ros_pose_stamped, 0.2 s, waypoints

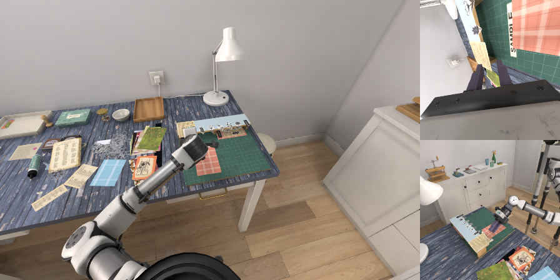R 811 -102 845, 82 -5 -57, -57 3 -82, 30. Camera 248 -24 1380, 69 -21 -70, -29 -96 0
pose: {position: {x: 0.8107, y: -0.1016, z: 0.8446}, orientation: {x: -0.609, y: 0.645, z: -0.336, w: 0.316}}
gripper: {position: 0.0300}

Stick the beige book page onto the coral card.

pose: {position: {x: 0.8231, y: -0.1024, z: 0.8381}, orientation: {x: -0.585, y: 0.619, z: -0.381, w: 0.360}}
